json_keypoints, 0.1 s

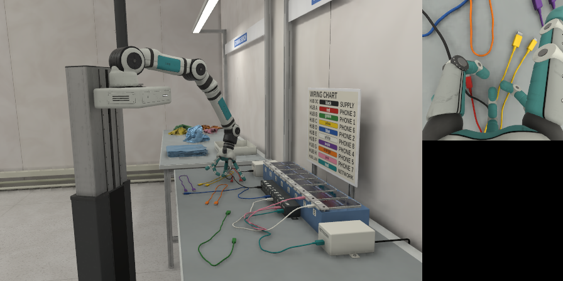R 350 409 882, -14 -41 -90, -66 71 -22, 29, tips 0 -23 133, 111 -36 131, 13 18 133, -13 18 133, -112 -37 130. Base. Camera 803 -1355 1366, -27 95 -16, 96 27 -3
{"arm": {"points": [366.3, 458.4, 989.8, 366.1, 391.6, 887.1, 333.5, 426.7, 876.1], "thumb": [0.0, -22.6, 132.7], "index": [111.2, -36.0, 130.7], "middle": [13.2, 18.2, 132.7], "ring": [-13.4, 18.3, 132.6], "little": [-112.2, -36.5, 129.8]}, "base": [0.0, 0.0, 0.000]}

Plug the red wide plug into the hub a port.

{"arm": {"points": [369.1, 460.4, 1005.8, 369.1, 393.7, 903.1, 337.2, 429.1, 891.8], "thumb": [0.0, -22.4, 132.3], "index": [112.9, -36.7, 128.6], "middle": [13.5, 18.2, 132.6], "ring": [-13.6, 18.7, 132.9], "little": [-113.4, -36.9, 129.3]}, "base": [0.1, 0.0, 0.000]}
